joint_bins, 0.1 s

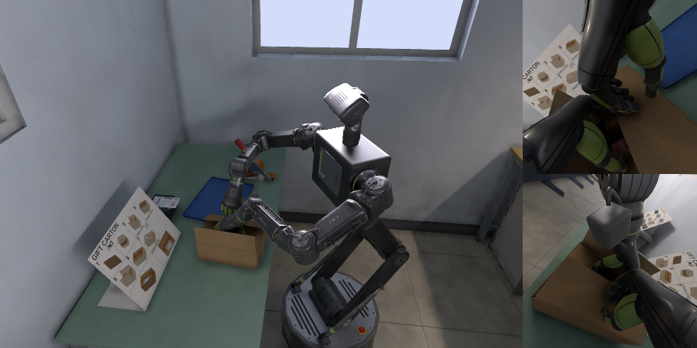R joints 51 55 -59 115 68 -61 3, 444 -158 144, -1 0 -100, 64 77 -1, 16, tips 15 31 124, 21 61 125, 4 64 125, -12 63 122, -27 65 109. L joints 70 12 -88 90 42 -62 52, 493 -91 105, 1 0 -100, -82 57 -1, 96, tips 15 8 123, 21 -106 124, 4 -107 125, -12 -107 122, -28 -105 102. Torso joints 426. Base. Camera 744 988 1177, -28 -77 -57, -94 35 -1

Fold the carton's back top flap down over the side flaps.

125 128 127 127 125 133 127 50 128 128 128 128 128 128 128 128 128 128 128 128 128 128 128 131 129 130 131 131 125 128 255 128 128 128 128 128 128 128 128 128 128 128 128 128 128 128 128 128 128 128
